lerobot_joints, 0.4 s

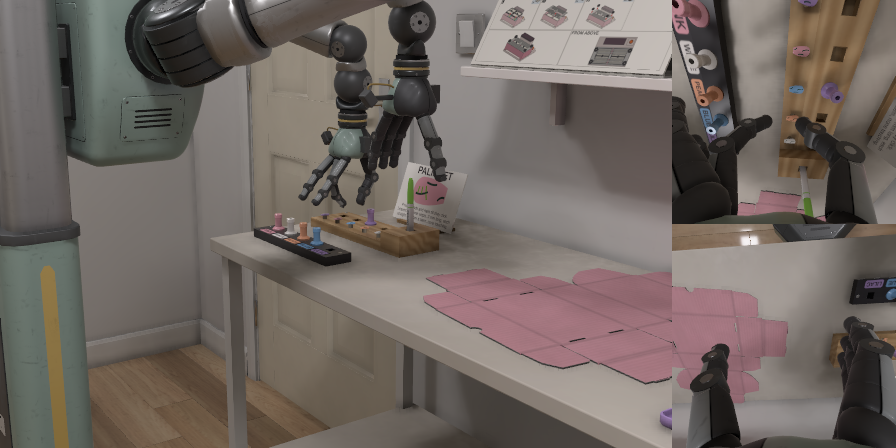R joints 118 46 -107 119 -84 18 70, 463 -225 208, 0 0 -100, -1 100 0, 126, tips 0 -75 145, 23 74 147, 0 74 147, -23 74 147. L joints 103 16 -115 87 -70 14 -21, 561 84 89, -2 0 -100, 100 -2 -2, 26, tips 0 23 145, 23 -102 129, 0 -21 146, -23 -100 132. Torso joints 688. Base. Camera -445 -1340 448, 55 80 -23, 83 -56 -1
{"right_j1.pos": 117.6, "right_j2.pos": 46.4, "right_j3.pos": -107.1, "right_j4.pos": 118.8, "right_j5.pos": -83.8, "right_j6.pos": 17.8, "right_j7.pos": 70.3, "right_grip.pos": 100, "right_thumb_x.pos": 0.0, "right_thumb_y.pos": -75.3, "right_thumb_z.pos": 145.1, "right_index_x.pos": 23.0, "right_index_y.pos": 73.7, "right_index_z.pos": 146.7, "right_middle_x.pos": 0.0, "right_middle_y.pos": 73.7, "right_middle_z.pos": 146.7, "right_ring_x.pos": -23.0, "right_ring_y.pos": 73.7, "right_ring_z.pos": 146.7, "left_j1.pos": 103.2, "left_j2.pos": 16.4, "left_j3.pos": -114.9, "left_j4.pos": 87.2, "left_j5.pos": -70.0, "left_j6.pos": 14.3, "left_j7.pos": -20.6, "left_grip.pos": 21, "left_thumb_x.pos": 0.0, "left_thumb_y.pos": 22.6, "left_thumb_z.pos": 144.6, "left_index_x.pos": 23.0, "left_index_y.pos": -102.2, "left_index_z.pos": 128.9, "left_middle_x.pos": 0.0, "left_middle_y.pos": -21.3, "left_middle_z.pos": 146.4, "left_ring_x.pos": -23.0, "left_ring_y.pos": -99.9, "left_ring_z.pos": 131.6, "t1.pos": 688.0, "forward.pos": 0.0, "left.pos": 0.0, "turn_left.pos": 0.0}

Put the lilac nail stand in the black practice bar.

{"right_j1.pos": 117.7, "right_j2.pos": 46.4, "right_j3.pos": -107.1, "right_j4.pos": 118.9, "right_j5.pos": -83.8, "right_j6.pos": 17.8, "right_j7.pos": 70.4, "right_grip.pos": 100, "right_thumb_x.pos": 0.0, "right_thumb_y.pos": -75.3, "right_thumb_z.pos": 145.1, "right_index_x.pos": 23.0, "right_index_y.pos": 73.6, "right_index_z.pos": 146.8, "right_middle_x.pos": 0.0, "right_middle_y.pos": 73.6, "right_middle_z.pos": 146.8, "right_ring_x.pos": -23.0, "right_ring_y.pos": 73.6, "right_ring_z.pos": 146.8, "left_j1.pos": 101.3, "left_j2.pos": 13.1, "left_j3.pos": -118.6, "left_j4.pos": 71.2, "left_j5.pos": -68.3, "left_j6.pos": 18.5, "left_j7.pos": -32.1, "left_grip.pos": 21, "left_thumb_x.pos": 0.0, "left_thumb_y.pos": 22.3, "left_thumb_z.pos": 144.5, "left_index_x.pos": 23.0, "left_index_y.pos": -101.8, "left_index_z.pos": 129.6, "left_middle_x.pos": 0.0, "left_middle_y.pos": -21.7, "left_middle_z.pos": 146.3, "left_ring_x.pos": -23.0, "left_ring_y.pos": -104.0, "left_ring_z.pos": 127.5, "t1.pos": 687.9, "forward.pos": -0.1, "left.pos": -0.1, "turn_left.pos": 0.0}
